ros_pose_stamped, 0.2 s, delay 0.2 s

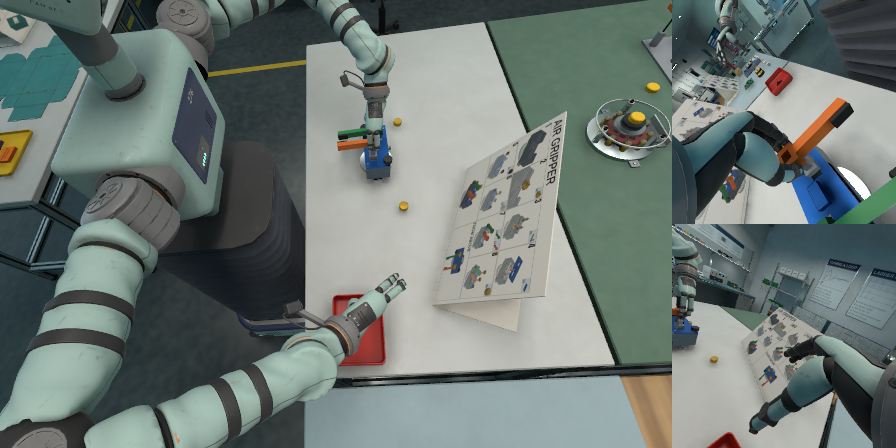R 387 -307 1086, 14 50 -85, 88 32 34, 81, tips 13 -10 103, 18 89 104, 3 90 105. L 421 125 998, -3 0 -100, 2 100 0, 21, tips 13 -20 104, 17 -54 105, 3 -53 105. Base. Camera 381 -484 1714, -8 46 -88, 99 -4 -12
right_pose: {position: {x: 0.3869, y: -0.3070, z: 1.0863}, orientation: {x: -0.520, y: -0.810, z: -0.261, w: 0.079}}
right_gripper: {position: 0.0806}
right_thumb: {thumb_x: 0.0126, thumb_y: -0.0103, thumb_z: 0.1033}
right_index: {index_x: 0.0178, index_y: 0.0890, index_z: 0.1043}
right_middle: {middle_x: 0.0034, middle_y: 0.0896, middle_z: 0.1053}
left_pose: {position: {x: 0.4206, y: 0.1249, z: 0.9977}, orientation: {x: -0.010, y: -1.000, z: 0.000, w: 0.014}}
left_gripper: {position: 0.0207}
left_thumb: {thumb_x: 0.0132, thumb_y: -0.0203, thumb_z: 0.1043}
left_index: {index_x: 0.0171, index_y: -0.0538, index_z: 0.1053}
left_middle: {middle_x: 0.0029, middle_y: -0.0534, middle_z: 0.1054}
base: {forward: 0.0000, left: 0.0000, turn_left: 0.000}

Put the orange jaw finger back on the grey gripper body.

right_pose: {position: {x: 0.3871, y: -0.3071, z: 1.0862}, orientation: {x: -0.520, y: -0.810, z: -0.261, w: 0.079}}
left_pose: {position: {x: 0.4205, y: 0.1229, z: 0.9821}, orientation: {x: -0.023, y: -1.000, z: 0.005, w: 0.011}}
left_gripper: {position: 0.0059}
left_thumb: {thumb_x: 0.0139, thumb_y: -0.0370, thumb_z: 0.0995}
left_index: {index_x: 0.0169, index_y: -0.0438, index_z: 0.1013}
left_middle: {middle_x: 0.0036, middle_y: -0.0456, middle_z: 0.1025}
